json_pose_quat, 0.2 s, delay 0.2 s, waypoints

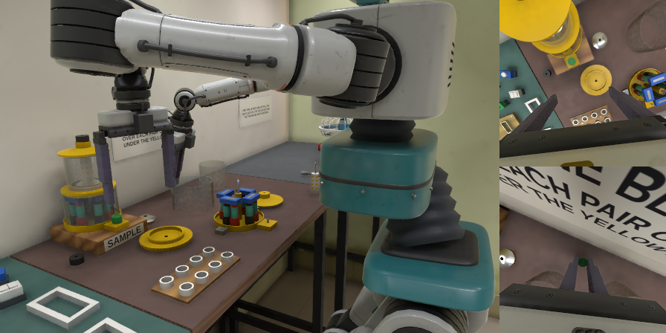R 664 -88 45, 22 5 -97, 25 -97 0, 21. L 474 220 138, 0 0 -100, -26 -97 0, 128. Base. Camera -83 740 367, 48 -84 -25, -87 -49 -2
{"right": {"position": [0.664, -0.088, 0.045], "rotation": [0.013, -0.985, -0.127, -0.116], "gripper": 0.021}, "left": {"position": [0.474, 0.220, 0.138], "rotation": [0.001, -0.991, 0.131, -0.001], "gripper": 0.128}, "base": [0.000, 0.000, 0.000]}

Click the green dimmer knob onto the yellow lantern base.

{"right": {"position": [0.608, -0.075, 0.123], "rotation": [0.013, -0.986, -0.122, -0.110], "gripper": 0.013}, "left": {"position": [0.473, 0.221, 0.138], "rotation": [0.003, -0.991, 0.130, -0.002]}}
